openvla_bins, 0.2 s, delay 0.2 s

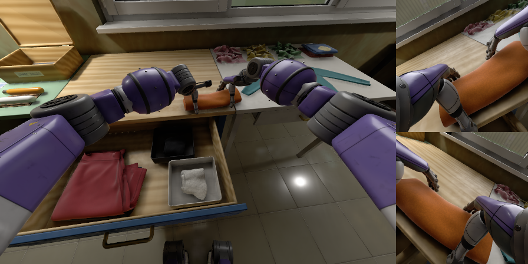R 132 -172 658, -17 64 75, -38 -75 55, 96, tips 16 -19 119, 21 109 123, 4 113 121, -12 114 118. L -12 -142 638, 17 57 81, 11 80 -59, 96, tips 15 19 119, 21 -113 120, 4 -113 121, -12 -114 118. Base. Head 0 53. Camera 1216, 0 -61 -79

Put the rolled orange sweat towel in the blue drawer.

128 128 128 128 128 128 235 128 133 129 128 125 128 128 122 128 128 123 128 128 128 128 128 128 128 242 128 123 129 128 135 129 128 134 128 128 133 128 128 128 128 128 128
